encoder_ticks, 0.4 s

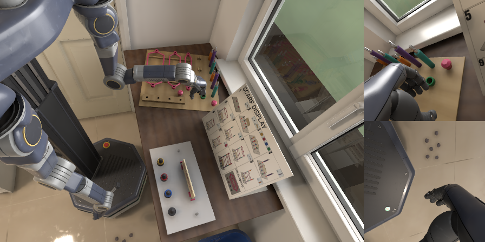R joints 73 0 -69 18 -14 -38 30, 66 -224 464, -81 12 -58, 50 -38 -78, 96, tips 15 -12 123, 21 106 124, 4 106 125, -13 107 122, -28 104 102. L joints 50 7 -43 99 -21 -79 47, 449 346 839, -1 -1 -100, -59 -81 1, 38, tips 15 -20 124, 21 -73 125, 4 -73 125, -12 -74 122, -28 -76 109. Torso joints 635. Base. Camera 425 -333 1656, -1 53 -85, 97 22 12
2875,2051,1266,2249,1883,1613,2387,96,15,-12,123,21,106,124,4,106,125,-13,107,122,-28,104,102,2621,2131,1556,3172,1806,1151,2583,38,15,-20,124,21,-73,125,4,-73,125,-12,-74,122,-28,-76,109,635,0,0,2048

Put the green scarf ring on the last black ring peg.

2854,2058,1251,2243,1912,1615,2397,96,15,-12,123,21,106,124,4,106,125,-13,107,122,-28,104,102,2591,2288,1565,2962,1840,1156,2763,38,15,-20,124,21,-73,125,4,-73,125,-12,-74,122,-28,-76,109,636,0,0,2048
